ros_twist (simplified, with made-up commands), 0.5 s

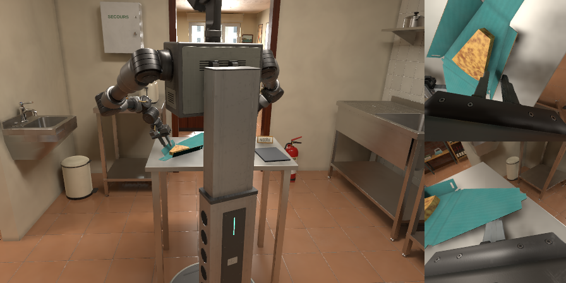R 581 -221 16, 58 62 -53, 73 -68 0, 0. L 519 55 37, 6 -44 -89, 56 75 -34, 26. Base. Camera -1048 528 604, 85 -41 -32, -43 -90 2

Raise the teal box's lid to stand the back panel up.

right_twist: {linear: {x: 0.000, y: 0.000, z: 0.000}, angular: {x: 0.00, y: 0.00, z: 0.00}}
right_gripper: {position: 0.000}
left_twist: {linear: {x: -0.048, y: -0.006, z: 0.047}, angular: {x: 0.19, y: -0.20, z: -0.27}}
left_gripper: {position: 0.072}
cmd_vel: {linear: {x: 0.000, y: 0.000}, angular: {z: 0.000}}
